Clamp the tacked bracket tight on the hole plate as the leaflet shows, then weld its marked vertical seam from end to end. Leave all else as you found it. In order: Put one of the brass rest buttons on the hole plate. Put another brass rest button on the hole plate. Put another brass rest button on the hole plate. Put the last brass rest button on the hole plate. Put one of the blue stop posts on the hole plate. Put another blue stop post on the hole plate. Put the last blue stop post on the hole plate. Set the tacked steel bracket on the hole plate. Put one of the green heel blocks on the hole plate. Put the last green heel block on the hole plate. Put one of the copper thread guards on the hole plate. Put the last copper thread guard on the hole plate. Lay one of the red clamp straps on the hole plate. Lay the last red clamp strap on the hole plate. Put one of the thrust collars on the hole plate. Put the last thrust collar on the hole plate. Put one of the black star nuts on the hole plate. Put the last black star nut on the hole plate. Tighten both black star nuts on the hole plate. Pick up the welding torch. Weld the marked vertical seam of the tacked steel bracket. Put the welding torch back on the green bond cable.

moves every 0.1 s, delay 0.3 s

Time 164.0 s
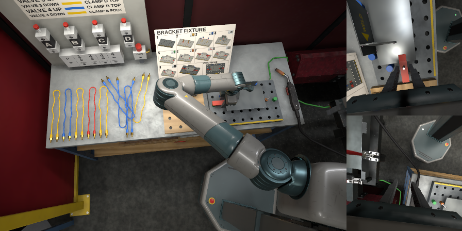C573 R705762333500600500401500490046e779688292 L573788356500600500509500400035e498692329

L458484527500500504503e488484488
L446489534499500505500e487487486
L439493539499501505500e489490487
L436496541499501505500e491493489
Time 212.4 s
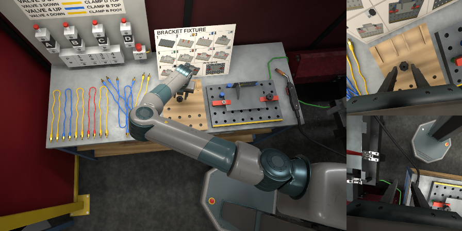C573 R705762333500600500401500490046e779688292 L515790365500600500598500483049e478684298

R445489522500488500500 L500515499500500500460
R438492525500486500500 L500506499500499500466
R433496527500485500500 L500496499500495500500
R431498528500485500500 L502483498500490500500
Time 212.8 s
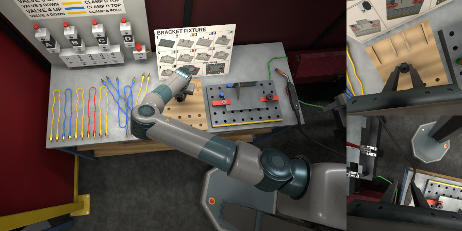C573 R696758337500600500402500482046e774686299 L515795365500600500599500483035e479685300

R431499528501485500500 L506469498500483500500
R432499526501485500500 L511457497500479500500
R433502525501485501500 L519454495500476500500
R434507525501485501500 L525457495500475500500
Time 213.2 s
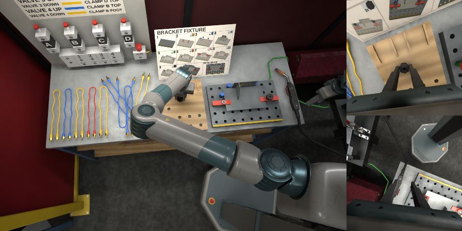C573 R675757346501600499406501467046e757687314 L515793365500600500599500489035e479684300

R437515525501485501500 L532463495500474500500
R442522523501486501500 L537470494500474500500
R453529519501487500500 L542476493500474500500
R465535514501488500500 L545481493500474500500
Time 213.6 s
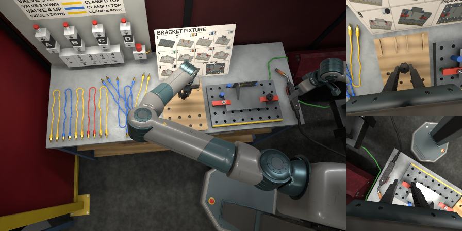C573 R654758354501600499412500452046e737687326 L520780364500600501599500515035e477682297

R478536508501490500500 L547486493500474500500
R488534505501492501500 L548491492500474500500
R495527502 L549495492500475500500e515503531
R499520500 L549497492500475500500e516505531
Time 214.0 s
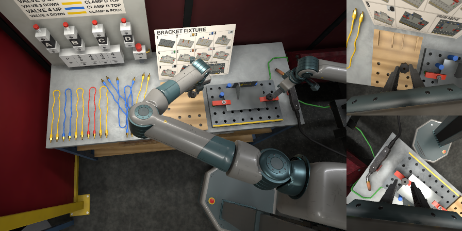C573 R639767361501600499420501440046e720692332 L533773363500600501591500542035e479682300

R500511500 L548498492500474500500e518504533
L548499492500474499500e520506533
L549501492500474499500e522508534
L549502492500474499500
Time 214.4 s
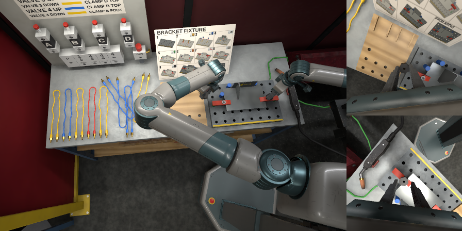C573 R637776362501600500424500436046e716697332 L548771360500600501576500565035e483683308

L548505492500475499500
L545507493500476499500
L537511494500479500500
L528513495500483500500
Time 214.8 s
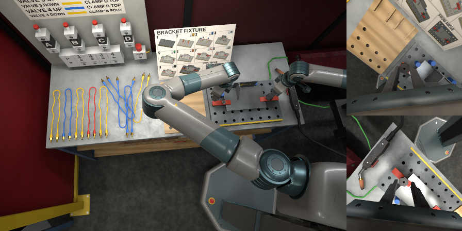C573 R637777362500600500424500436046e716698331 L563772358500600501555500584035e489685318

L517514497500489500500
L508513498
L503509498
L501505499
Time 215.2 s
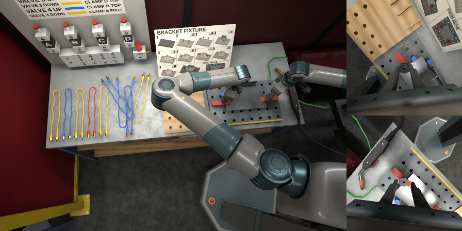C573 R637777362500600500424500436046e716698331 L574776357500600501535500594035e496689327

hold
hold
hold
hold
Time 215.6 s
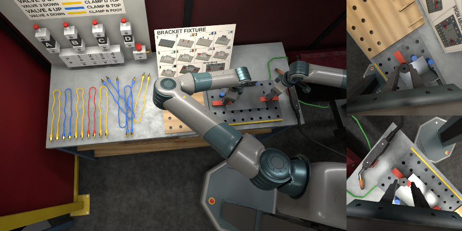C573 R637777362500600500424500436046e716698331 L575779357500600500532500595035e498691328

R502507499 L500501498
R502514499 L500503498
R502519499 L500505498
R501518500 L500507498
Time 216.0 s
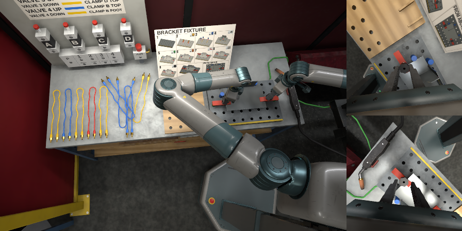C573 R637777362500600500424500436046e716698331 L575779357500600500532500595035e498691328

R501513499 L500508498
hold
hold
R500500500
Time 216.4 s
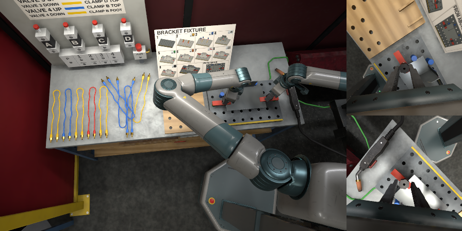C573 R637782362500600500424500436046e715701331 L575779357500600501532499595035e498692328

hold
hold
hold
hold
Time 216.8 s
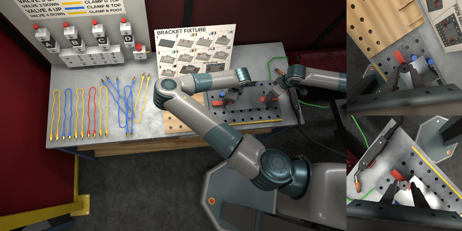C573 R638784362500600500424500436046e715702331 L576780357501600501532499595035e498692328

hold
R500499500
hold
hold
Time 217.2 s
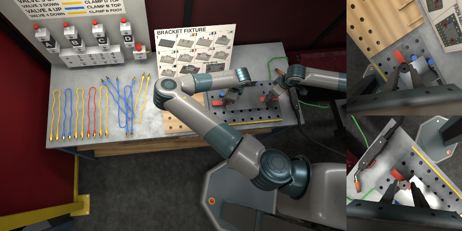C573 R638784362500600500424500436046e715702331 L576780357501600501532499595035e498692328

hold
L498500499
L498495499
L498491499
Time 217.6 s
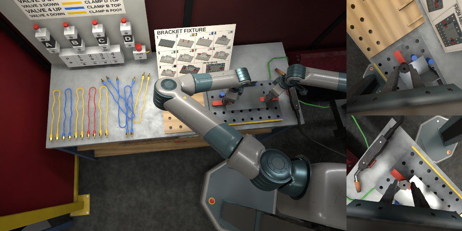C573 R637784362500600500424500436046e715702331 L576780357501600501532499595035e498692328

L500488499
L501489498
hold
hold
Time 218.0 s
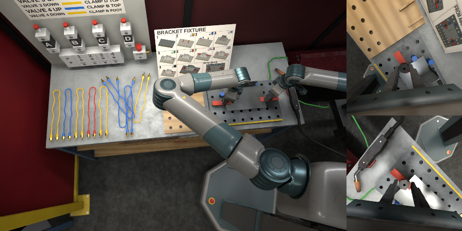C573 R637784362500600500424500436046e715702331 L575779357500600500532500595035e497692328

hold
hold
hold
L501502499498500495500
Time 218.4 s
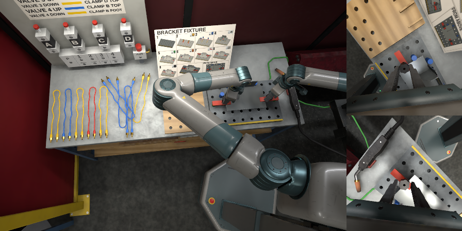C573 R637784362500600500424500436046e715702331 L575777356500600500532500595035e497691328

L501505499497500491500
L501508499
L500509499
L501509499
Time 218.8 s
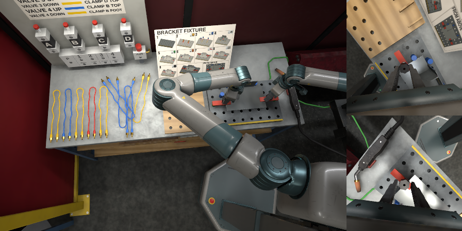C573 R637784362500600500424500436046e715702331 L575778356504600499532500595035e496691326

L501509499500500499500
L501507498
Le501498502
L502501499
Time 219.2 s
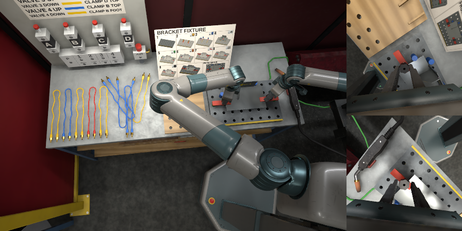C573 R637784362500600500424500436046e715702331 L575780357508600498532500595035e495691325

hold
hold
hold
L502501499500500500514
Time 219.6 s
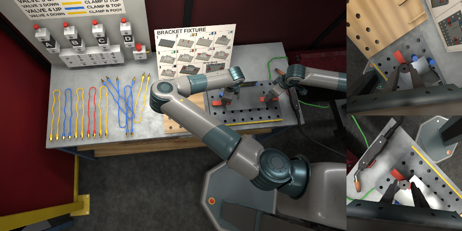C573 R637784362500600500424500436046e715702331 L575781356508600497532500595035e495691325

L502501499500500500513
hold
hold
L500499498
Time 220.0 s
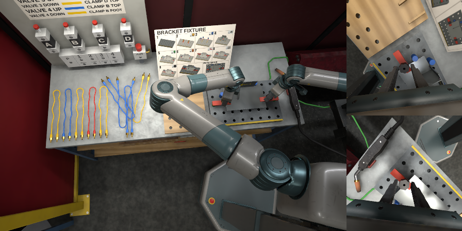C573 R637784362500600500424500436046e715702331 L575782356508600497532500595049e495691325

L500500498501500502500
L500502499502500505500
L500503499502500507500
R501499499500504500460 L501504500503503507460
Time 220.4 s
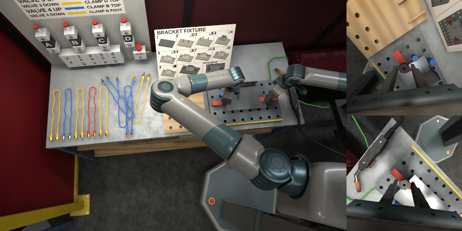C573 R637784362500600500424500436046e715702331 L575782356508600497532500595048e495691325

R501499499500522500460 L501502499502521505460
R501499499501542500465 L501501499502542503460
R501499499501559500500 L501500499501559501490
R501499499501567500500 L501500499501567501490e504495505
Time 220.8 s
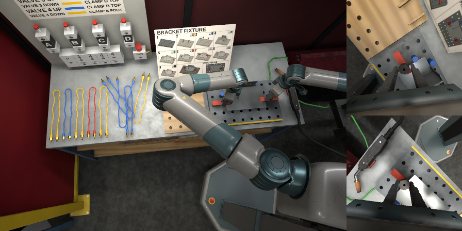C573 R637784362500600500420500440034e715702331 L575783356501600500536500593035e498692328

R501499499500570500500 L501500499500570501490
R501499499501571500500 L501500499500571501500
R501499499501572500500 L501500499500572500500
R501499499501572500500 L501500499500572500500e503495504
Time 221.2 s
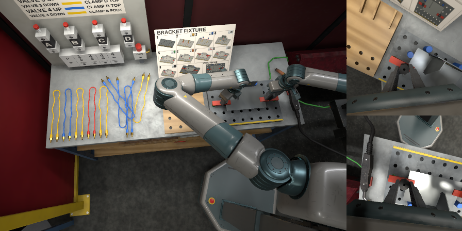C573 R637784362500600500400500493034e715705330 L575783356500600500580500559035e498692329

R501499499501572500500 L501500499500572500500
R501499499501572500500 L501500499500571500500
R501499499501572500500 L501500499500571500500e502493504
R501499499501572500500 L501500499500571500500
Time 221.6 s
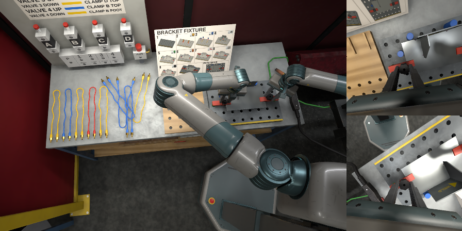C573 R637784362500600500424500565034e715709329 L575783356500600500599500487035e499690330

R501499499501571500500e494521493 L501500499500571500500
R501499499501571500500 L500500499500571500500
R501499499501572500500 L500500499500571500500
R501499499501572500500 L500500499500571500500e504495504
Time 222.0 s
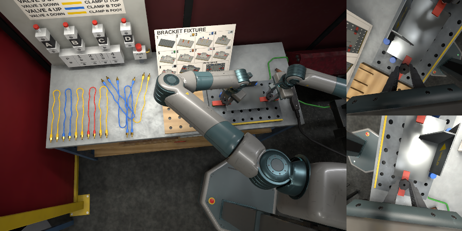C573 R637784362500600500491500600034e715714327 L575783356500600500562500421035e499688331

R501499499501572500500 L500500499500571500500
R501499499501572500500 L500500499500571500500
R501499499500572500500 L500500499500571500500e503492504
R501499499500572500500e488524489 L500500499500571500500
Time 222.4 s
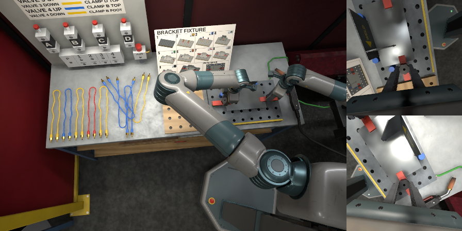C573 R637784362500600500571500571034e713723324 L575783356500600500480500402035e500686332

R501499499500571500500 L500500499500571500500
R501499499500571500500 L500500499500571500500
R501499499500571500500 L500500499500571500500
R501499499500572500500 L501500499500571500500e503493504
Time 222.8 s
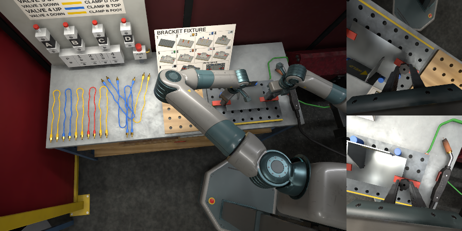C573 R637784362500600500599500510034e711728321 L575783356500600500423500436035e500684332

R501499500500572500500 L501500499500571501500
R501499499500568500500e479524486 L501500499500567501500
R501499499500550500500 L501500499500549500500
R501499499500529500500 L501500499500529500500
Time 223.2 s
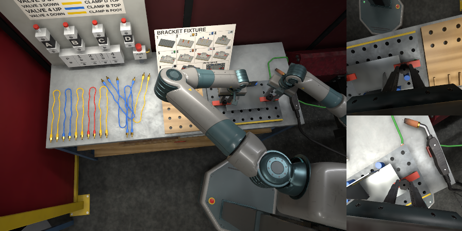C573 R637784362500600500578500438034e707735317 L575783356500600500400500508035e501682333

hold
hold
hold
hold
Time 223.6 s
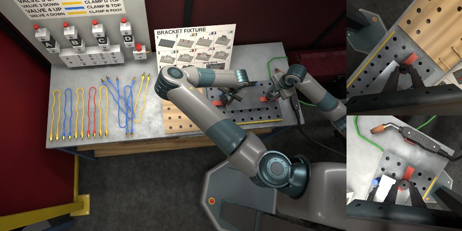C573 R637784362500600500537500407034e703742313 L575783356500600500417500556035e501680334

R500499500500477500515e516474517 L501500499500476500515
R500499500500454499513e529451529 L501500499500453500513
R501499499500435499500e531443532 L500500499500434500500
R502499498500427500500 L500499499500426500500
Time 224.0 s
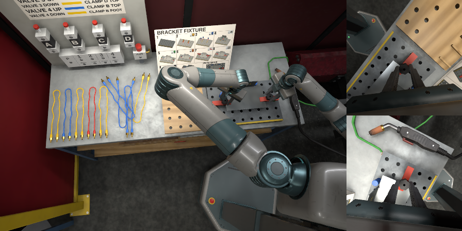C573 R637784362500600500536500407034e702742313 L575783356500600500418500557036e501680334

R502499497499424500500 L500499499500424500500e500506499
R501498497499423501500 L501499498500423500500
R501499498499423500500 L501499499501423500500
R501499499499423500500 L501499499501423500500
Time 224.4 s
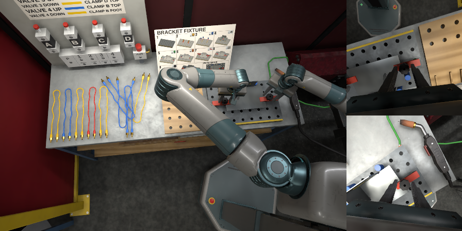C573 R637784362501600501586500449047e710728321 L575784357500600500400500494048e501682333

R501499499499423500500 L501499499501423500500e500507499
R501499499499423500500 L500499499500423500500
R501499498499423500500 L501498499500423500500
R501499499500423500500 L501498499500423500500e498506498
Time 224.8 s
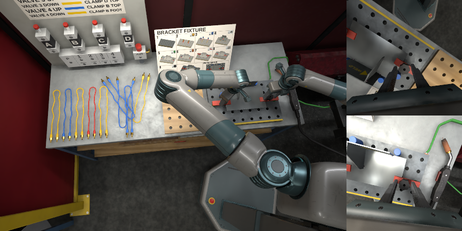C573 R637784362501600501592499539047e714717326 L575784356500600500446500416048e500685332

R501499499500423500500 L501499498501423500500
R501499499499423500500 L500499499501423500500
R501498499499423500500 L500499498501423500500e499506498
R501498499499423500500 L501499499501423500500
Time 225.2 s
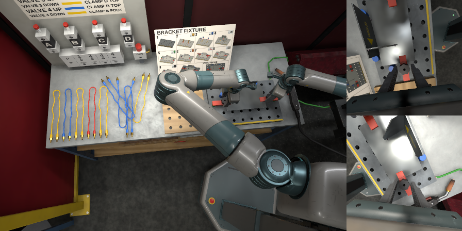C573 R637784362501600501542499591047e715712328 L575784357500600500516500401048e500687331

R500498499499423500500 L501499499501423500500
R501499498499423500500 L501499499500423500500e500506499
R501499499500423500500 L500499499500423500500
R501499498500423500500 L501499499500423500500
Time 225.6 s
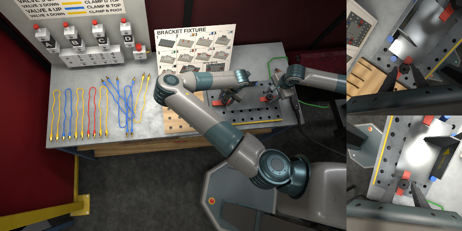C573 R637784362501600500461500592047e715707329 L575784357500600500584500446048e499689331

R500499499500423500500 L501499498501423500500e499506498
R500499499500423500500 L501499499501423500500
R500499499499423500500 L501499499501423500500
R501499499499431500500 L500499499500431500500
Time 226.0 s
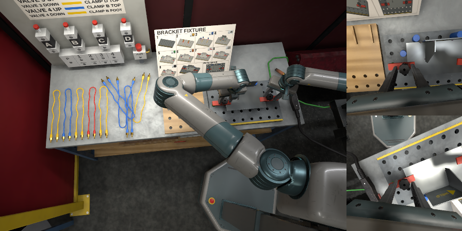C573 R637784362501600501406500533047e715702331 L575784357500600500597500526048e499691330

R501499499500470500500 L500499499500469500500e502502501
R501499498500515500460e499507499 L500499499500514500460
R501499498501550500460 L501499499500550500460
R501499499500568500464 L501499499500568500463
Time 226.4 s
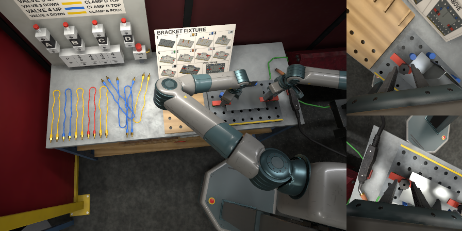C573 R637784362500600500410500456047e715698332 L575784357500600500549500587048e498693329

R501499499500574500500 L501499499500575500500e503494504
R501499499500577500500 L501499499500577500500
R501499499501577500500 L501499498500577500500
R501499499501577500500 L501499498500577500500e503494504
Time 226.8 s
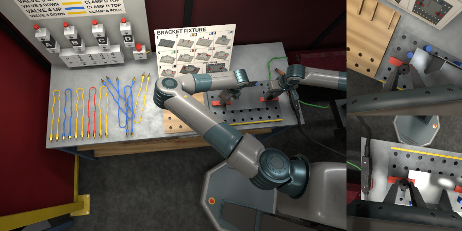C573 R637784362500600500400500501036e715700331 L575784357500600500583500556036e498692329

R501499499501577500500 L501499498500577500500
R500499499501577500500 L501499498500577501500
R500499499501577500500 L500499498500577501500e503491505
R500499499501577500500 L500499499500577500500
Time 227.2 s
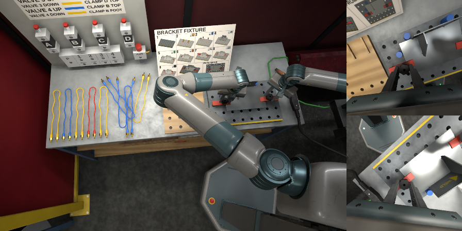C573 R637784362501600500434500575036e715704330 L575784357500600500597500476036e499690330

R500499499501577500500 L500499499500577501500
R500499499501577500500e498522493 L500499499500577501500
R500499499501578500500 L500499499500577501500
R500499500501578500500 L500499499500577501500e505492506
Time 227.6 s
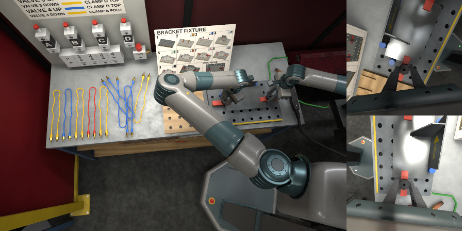C573 R637784362501600500511500599036e715709329 L575784357500600500547500412036e499688331

R500499500501577500500 L500499499500578501500
R500499500501577500500 L500499499500578500500
R500499500501577500500 L500499500500577500500
R501499500501577500500 L500499500500577501500e503491505
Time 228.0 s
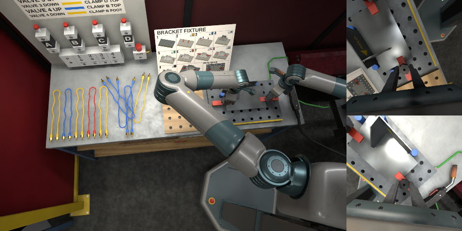C573 R637784362500600499581500558036e714715327 L575784356500600500466500406036e500686332

R501499500501577499500 L500499500500577501500
R501499500501577499500 L500499500500577501500
R501499500501577499500 L500499500500577500500
R501499500501573499500e487525488 L500499500500573500500e504492505
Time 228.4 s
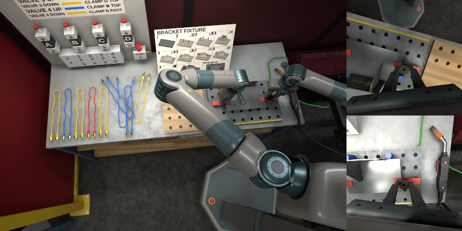C573 R637784362500600500595500469036e713724323 L575784356500600500404500472036e501683333

R501499500501554500500 L500499500500554500500
R501499500500532500500 L501499500500532500500
hold
hold
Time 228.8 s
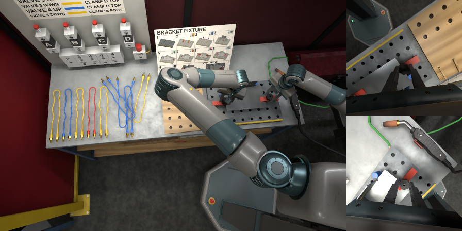C573 R637784362500600500546500411036e710731320 L575784356500600500412500547036e501681334

hold
hold
R501499499500476500514e507480511 L501498500501476500514
R501499499500453500511 L501498500501453500511
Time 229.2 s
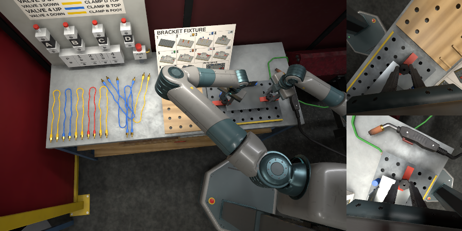C573 R637784362500600500535500406036e709732319 L575784356500600500418500558036e502680334

R501499499500434500500 L501498500501434500500
R501499499500426500500 L501499498500426500500e498507498
R501499498500424500500 L501499498500424500500
R501498498500423500500 L501499498500423500500
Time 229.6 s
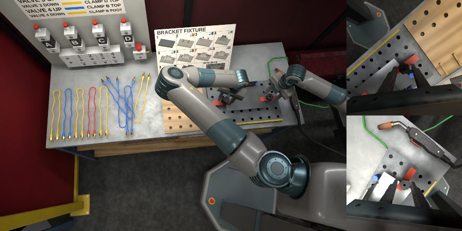C573 R637784362500600500559500419047e711729321 L575784357500600500406500533047e501681334

R501499498500423500500 L500499499500423500500e498506498
R501499499499423500500 L501499499500423500500
R501499499499423500500 L500499499501423500500
R501499499499423500500 L501499499501423500500
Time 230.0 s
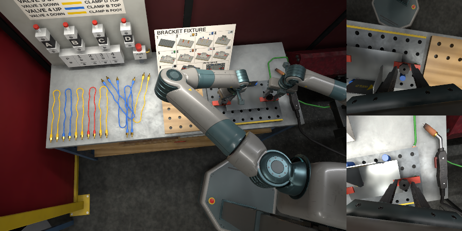C573 R637784362501600500599499488047e714720325 L575784357500600500411500454047e501683333

R501499498500423500500 L500499498501423500500e499506498
R501498499500423500500 L501498499501423500500
R501498499500423500500 L501499499501423500500
R501499499499423500500 L501499499501423500500
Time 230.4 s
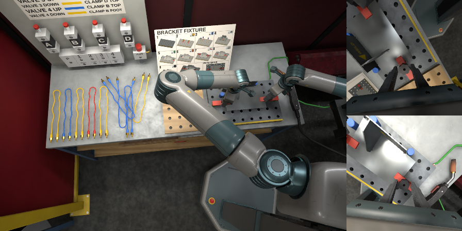C573 R637784362501600500575499566047e715713327 L575784357500600500475500403047e500686332

R500499499499423500500 L500499499501423500500e499507498
R500499499499423500500 L501499499501423499500
R500499499499423500500 L501499499501423499500
R501499499500423500500 L501499498500423500500e500506499
